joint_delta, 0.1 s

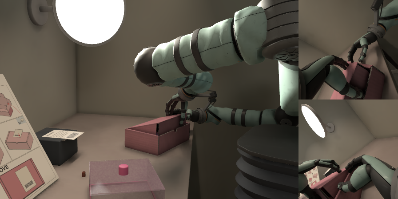R joints 16 26 -1 80 136 -65 11, 499 -192 857, -7 100 -3, 100 7 5, 39, tips 12 13 105, 18 65 105, 4 65 105. L joints 82 15 -83 93 49 -81 98, 477 -136 867, 20 -1 -98, -84 52 -18, 71, tips 14 3 104, 18 -81 105, 4 -81 105. Torso joints 236. Base. Camera -13 806 1120, 53 -83 -17, -84 -54 3

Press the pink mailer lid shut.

R500503497498497500504498t500500500i500500500m498497499 L501499499496508505491486t497498501i501512502m500497500 B500500500
